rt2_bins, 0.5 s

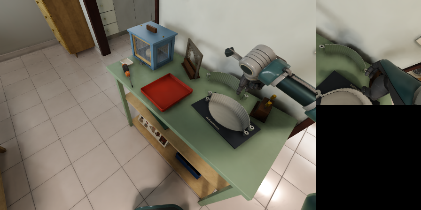R 543 -415 124, 2 1 -100, 50 -87 0, 30, tips 15 24 124, 23 69 125, 6 69 125, -10 41 64, -22 40 58. Base. Camera 128 -11 563, 63 -4 -77, -8 -100 0

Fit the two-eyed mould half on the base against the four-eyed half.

0 213 105 128 101 113 143 175 128 128 128 128 128 128 128 128 128 128 128 129 129 127 130 128 128 128
